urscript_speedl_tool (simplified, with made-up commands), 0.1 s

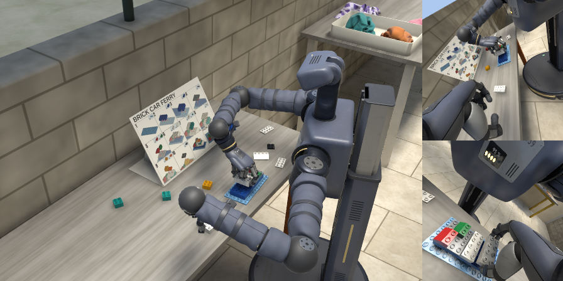R 123 1108 1338, 0 100 0, 85 0 -52, 57, tips 15 10 124, 24 82 125, 7 82 125, -10 43 56, -22 42 51. L -24 1016 1006, 0 100 0, -9 0 -100, 15, tips 17 -26 107, 17 -68 108, 6 -44 74, -10 -40 66, -21 -39 60. Base. Camera 1177, 0 57 82, 100 0 0

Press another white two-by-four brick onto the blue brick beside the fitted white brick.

right: speedl(in_tool([0.006, 0.004, 0.052, 0.02, -0.08, 0.00]), a=5)
right: rq_move(143)
right: set_thumb([0.001, -0.009, 0.000])
right: set_index([0.000, 0.000, 0.000])
right: set_middle([0.000, 0.000, 0.000])
right: set_ring([0.000, 0.000, 0.000])
right: set_little([0.000, 0.000, 0.000])
left: speedl(in_tool([0.000, 0.000, 0.000, 0.00, 0.00, 0.00]), a=5)
left: rq_move(216)
left: set_thumb([0.000, 0.000, 0.000])
left: set_index([0.000, 0.000, 0.000])
left: set_middle([0.000, 0.000, 0.000])
left: set_ring([0.000, 0.000, 0.000])
left: set_little([0.000, 0.000, 0.000])
set_base([0.000, 0.000, 0.00])
